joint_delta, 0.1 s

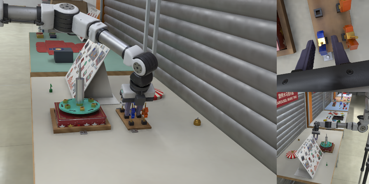R joints -9 91 110 66 95 93 32, 824 -144 62, 0 42 -91, 100 2 0, 32. Torso joints 678. Base. Camera 496 -1214 509, 29 90 -31, 96 -28 7

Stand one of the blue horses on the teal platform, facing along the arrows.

R500498501500501498500500 B500500500
